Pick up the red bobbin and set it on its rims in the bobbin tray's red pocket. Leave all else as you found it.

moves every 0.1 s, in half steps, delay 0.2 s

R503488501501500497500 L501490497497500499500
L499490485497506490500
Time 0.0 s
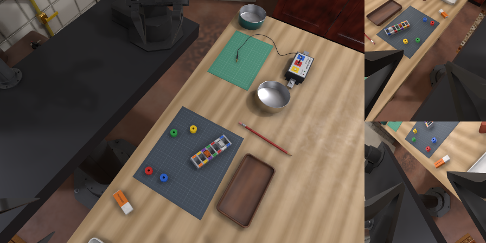C563 R437624260549569554551527419066 L485611359503567426401513507066

L496492464498516474496
L490492436501530453500
R504488500 L487492406502542437500
L485498380504550422500
L484506359508558413497
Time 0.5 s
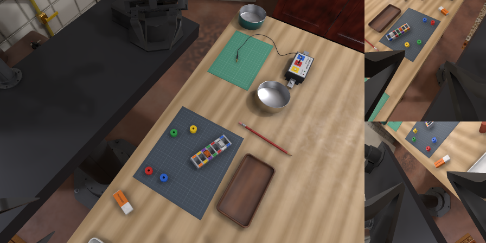C563 R437624260549569554552527419066 L484613352507568427407530520062

L481518344511564405500
L481530335517570398500
L484544336522572395500
L486554340527574393496
L486564351530572394500
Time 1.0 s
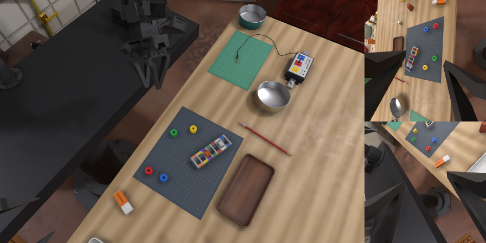C563 R437624260549569554552527419066 L481620324520569431459570558059

L489568365534572396500
L490568385536570402500
L492562403538566405496
L492554426538560414500
L493544445537556421500
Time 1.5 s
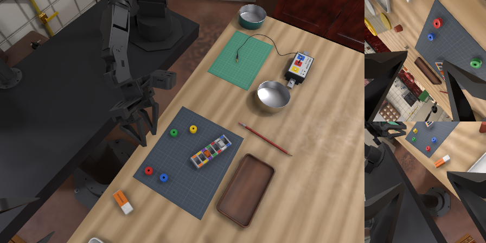C563 R437624260549569554552527419066 L480637299534568436542550576051

L492532462533548432500
L496520473528540444500
L497508481518528460500
hold
L499486489502508490500
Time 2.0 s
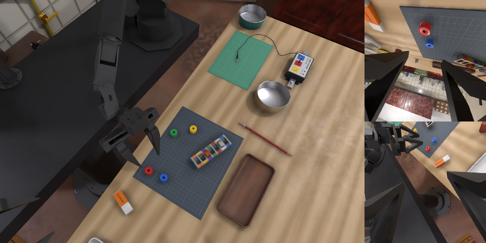C563 R437624260549569554552527419066 L479648293545566440578503562051

hold
hold
L497484490496500500497
L496494488494500501500
L492508484493500504496
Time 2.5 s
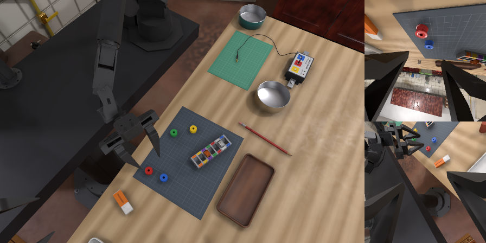C563 R437624260549569554552527419066 L479648293545566440581498559048

L486522480494500505500
L483532479495502507494
L480530478494502505500
L480524478492504506500
L484510481
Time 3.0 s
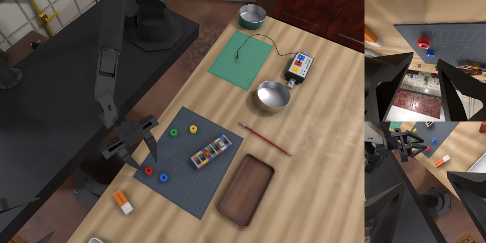C563 R437624260549569554552527419066 L478655291544567440580502560038

L489498483
hold
hold
L495484489496500500474
hold
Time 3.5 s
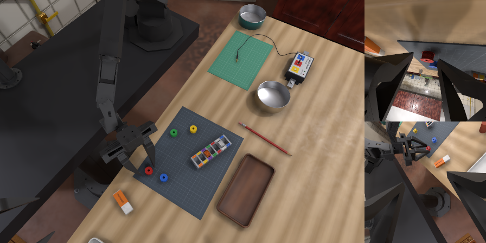C563 R437624260549569554552527419066 L476659290542567439580504559038

hold
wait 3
L496454487489500501490
L497428486485500505500
L505416491484498512500
L514408497484496521500
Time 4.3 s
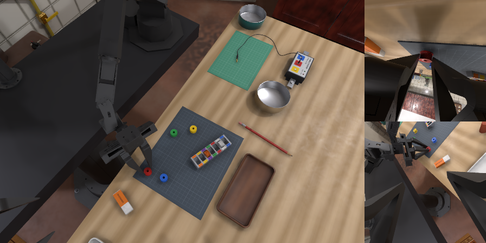C563 R437624260549569554552527419066 L476658290542567439580504560019

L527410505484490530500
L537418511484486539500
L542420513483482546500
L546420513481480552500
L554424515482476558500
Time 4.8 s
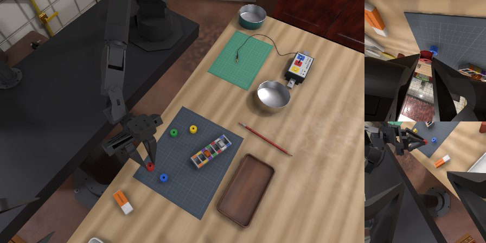C563 R437624260549569554552527419066 L480648291533570437574523563019

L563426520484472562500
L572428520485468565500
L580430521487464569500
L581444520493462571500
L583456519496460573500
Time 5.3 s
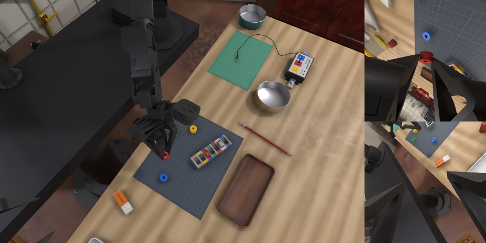C563 R437624260549569554552527419066 L493641296515577438547550573019

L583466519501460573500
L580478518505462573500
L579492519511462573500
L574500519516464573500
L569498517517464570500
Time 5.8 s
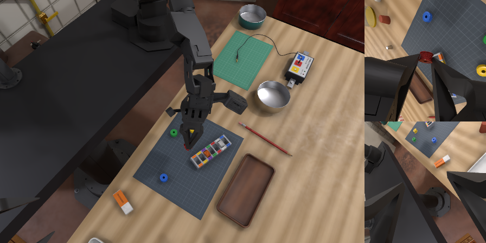C563 R437624260549569554552527419066 L509640302492582443498557582019

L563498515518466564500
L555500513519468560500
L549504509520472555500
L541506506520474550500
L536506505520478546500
